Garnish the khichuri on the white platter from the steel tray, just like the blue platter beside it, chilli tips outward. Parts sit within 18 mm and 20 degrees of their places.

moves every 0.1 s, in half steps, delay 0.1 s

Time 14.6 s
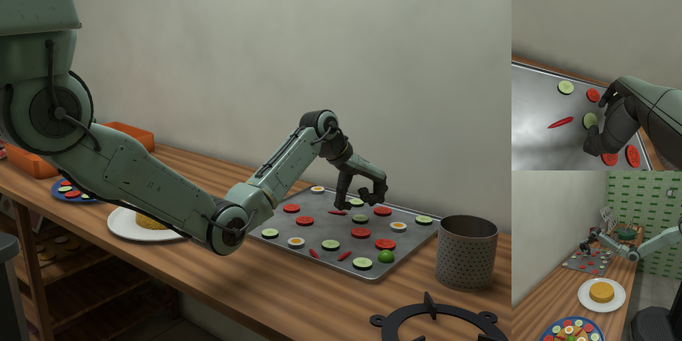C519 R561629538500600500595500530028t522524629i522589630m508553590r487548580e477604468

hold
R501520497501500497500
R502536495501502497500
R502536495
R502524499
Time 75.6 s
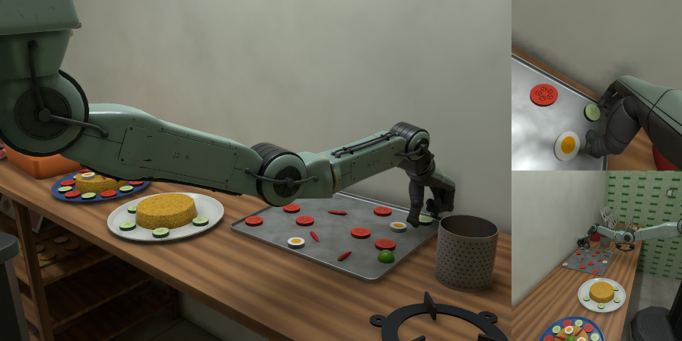C519 R599634529500600500577500563037t520517637i520595638m508552589r487548579e504577462

R489500497
R492500497
R500496500
R505490502
hold
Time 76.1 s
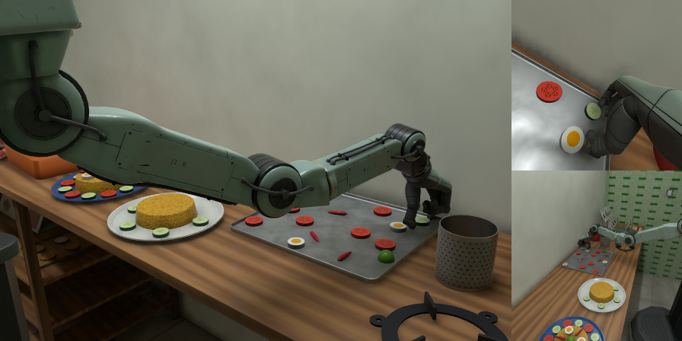C519 R597634528500600500577500563037t520517637i520595638m508552589r487548579e503581461

R501498502
hold
hold
Rt501502497i501498497
Rt502506492i502495492
R500498500
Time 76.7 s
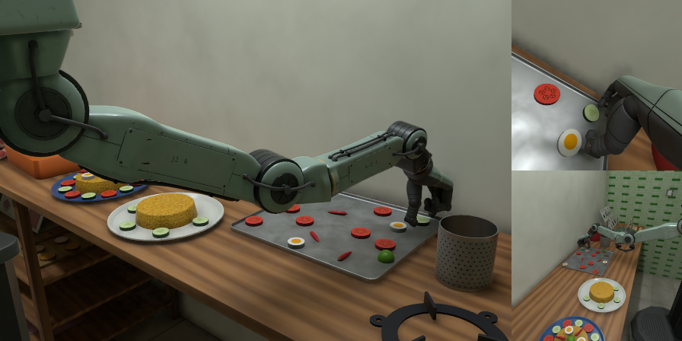C519 R598633528500600500577500563037t520518636i520594638m508552589r487548579e503580462

Rt501505495i501496495
Rt500501501i500499500
Rt500499500i500499500
Rt500499501
Rt500502500i500496499m500500499r500500499
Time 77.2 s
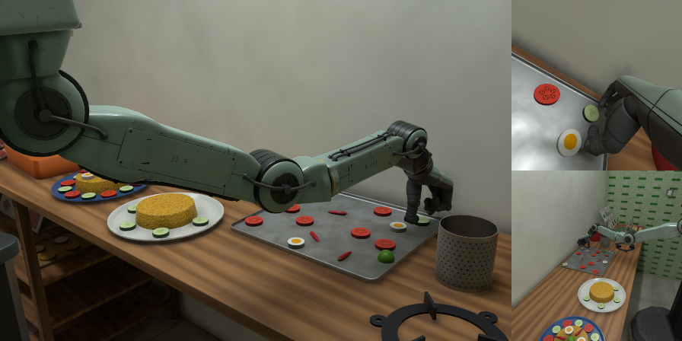C519 R598633528500600500577500563028t522523630i522589631m508552589r487548579e503580462

Rt500500499i500499500m500500501r500500501
R500498500500508500500t500500499i500499499m500500501
R500496500500516500500t500500499i500502500m500500501r500500501
R499496503500522500500i500501500
R498496505500528500500
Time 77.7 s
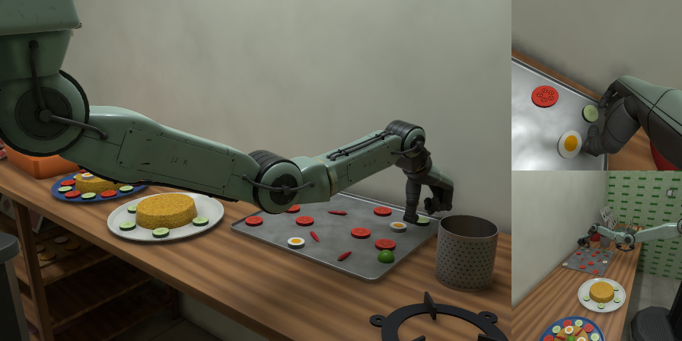C519 R598633528500600500581500559027t522524629i522587630m508552590r487548580e502581462

R500496509500532500500
R500496509500532500500
R500498509499530498500
R499500507499530498500
R500502504500532500500
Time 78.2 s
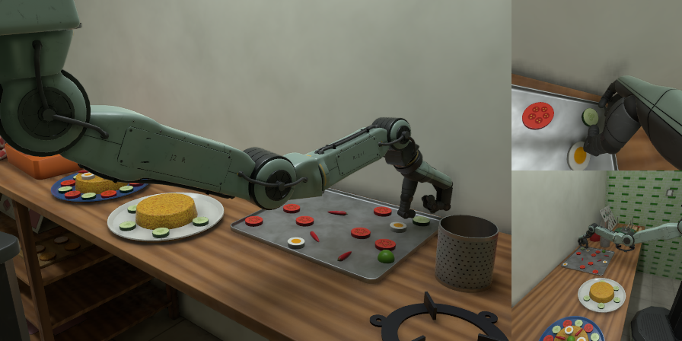C519 R598632530500600500594500533027t522524629i522588630m508552590r487548580e500580467

R499502503498530501500
R500502500497524499500
R500502500499518498500
R498500501500510500500
hold
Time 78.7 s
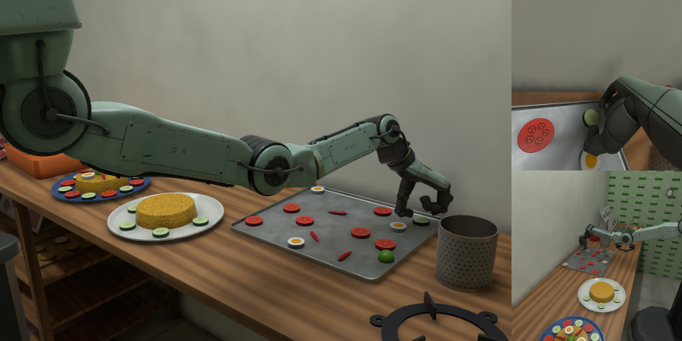C519 R598633531500600500600500508027t522524629i522588630m508552590r487548580e499575472

hold
hold
R501516502500494500500
R504528503500490500500
R503524501500492500500
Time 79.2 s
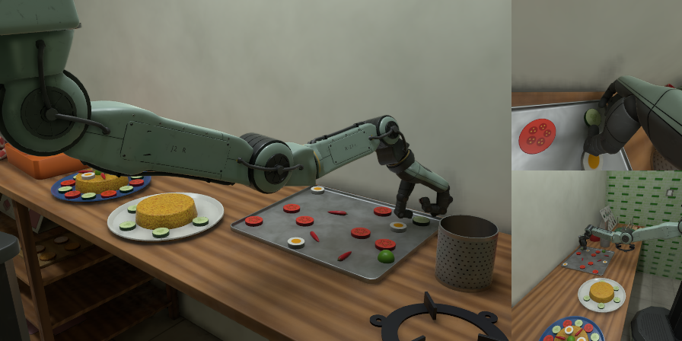C519 R598635531500600500600500510027t522524629i522588630m508552590r487548580e499575472

R503512501
R500506500
hold
Rt500501500
hold
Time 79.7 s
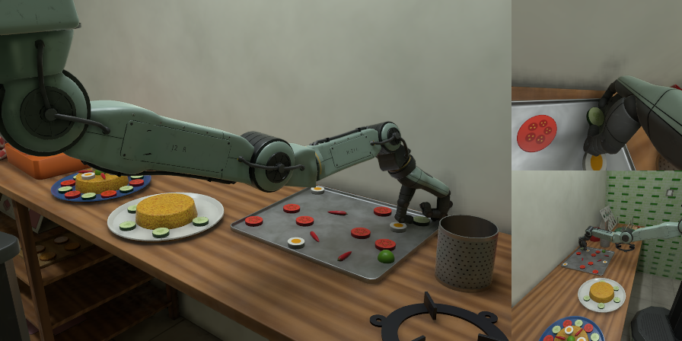C519 R598637531500600500599500512027t522524629i522588630m508552590r487548580e500574472

Rt500502499i500498500
Rt500505499i500495500
Rt500505500
Ri500495500
Rt500502500i500497500
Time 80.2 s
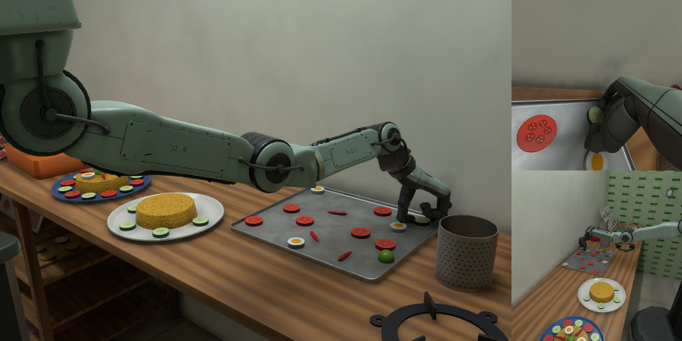C519 R598637531500600500599500512020t522529629i523584630m508552590r487548580e500574472

Rt500499500i500499500m500500499r500500499
Rm500500497r500500497
Rt501501499i501498499m500500496
Ri500498500m500500496r500500497
Rr500501498
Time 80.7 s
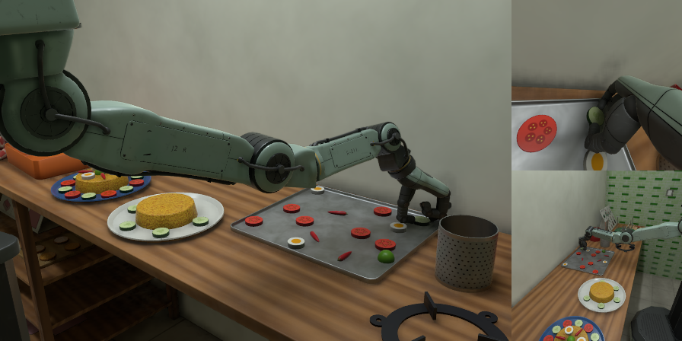C519 R598637531500600500599500512020t522528629i523582630m508553587r487548577e500574472

Rt500501500r500501498
R500500500m500500499
R498494501
R494486501500498500500
R479482507500494500500
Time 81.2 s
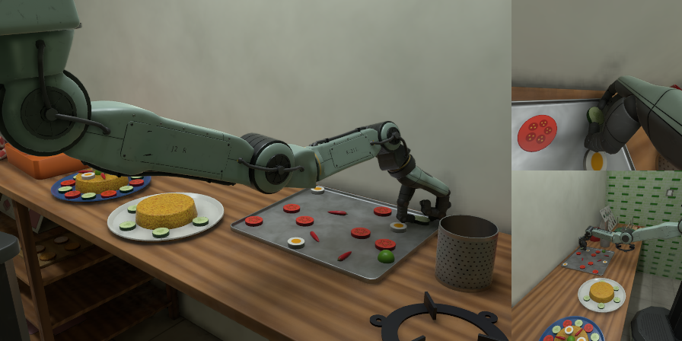C519 R598636531500600500599500512020t523529629i523582631m508553585r487549575e500575472

R461482511500488500500
R445486515500482500500t499502499i500497499
R434488516500478500500
R426490518498474501500
R411492523499470503500
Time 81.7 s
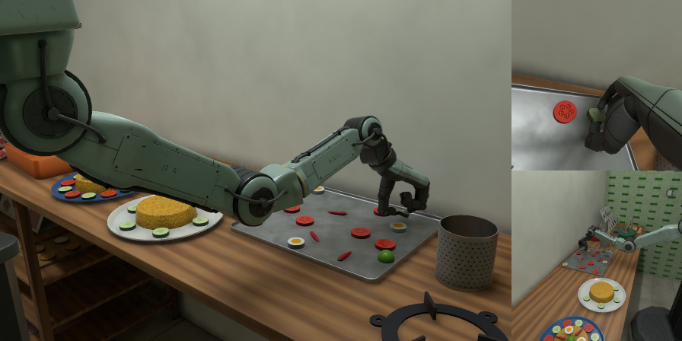C519 R584632535501600500596499527018t522530628i523581631m508553584r487549575e492589469

R399492527499468503500t501501501i500501500m500500505r500499505
R394494530501468502500
R417496523501476502500
R463498510499488503500
hold
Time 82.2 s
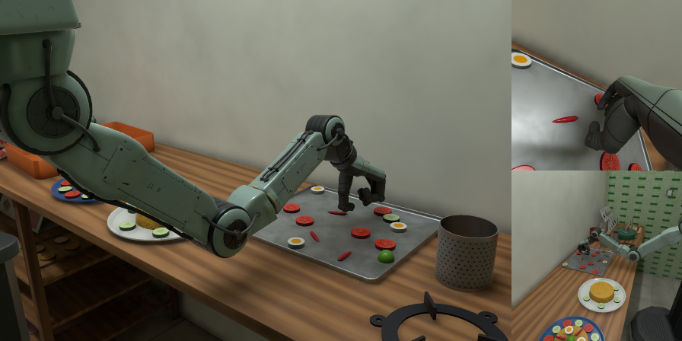C519 R560630541501600500586499551017t523531629i523581630m508552589r487548580e479604466

hold
hold
hold
R500496500t500497500i500503500
R500494500t499493500i499506500
